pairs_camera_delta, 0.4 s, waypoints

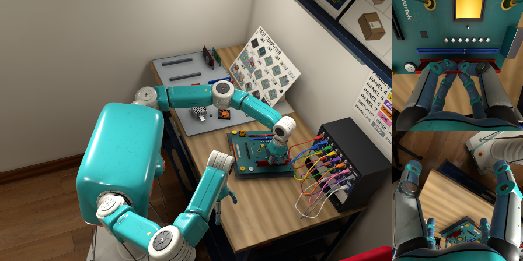R 60 245 1255, -5 68 73, -14 -73 67, 126, tips 0 -73 123, 72 0 123, 0 72 123, -72 0 123. L 335 129 1613, -5 67 74, 64 -55 54, 8, tips 0 10 122, 10 0 123, 0 -11 122, -11 0 123. Base. Camera 1326, 5 -68 -73

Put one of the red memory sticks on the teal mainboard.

R: position x=+0 y=+0 z=+0 ring ring_x=+0 ring_y=+0 ring_z=+0 | L: position x=+0 y=-1 z=+0 rotation rx=+0.1 ry=+0.0 rz=+0.0 grip=+4 thumb thumb_x=+0 thumb_y=+2 thumb_z=+0 index index_x=+2 index_y=+0 index_z=+0 middle middle_x=+0 middle_y=-2 middle_z=+0 ring ring_x=-2 ring_y=+0 ring_z=+0 | base forward=+0 left=+0 turn_left=+0.0
